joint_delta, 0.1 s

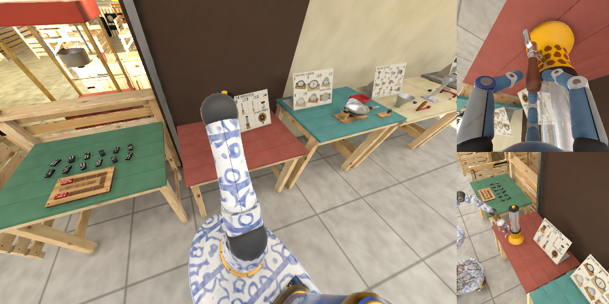R joints 18 38 -10 102 -27 20 2, 541 -302 206, 22 -39 -89, 97 0 24, 37, tips 0 -27 146, 23 13 146, -23 13 146. Torso joints 570. Base. Camera 3 105 873, 54 -40 -74, -60 -80 0

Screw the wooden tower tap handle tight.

R732479717543451425196501t500499500i500501500m500499500 B500500500
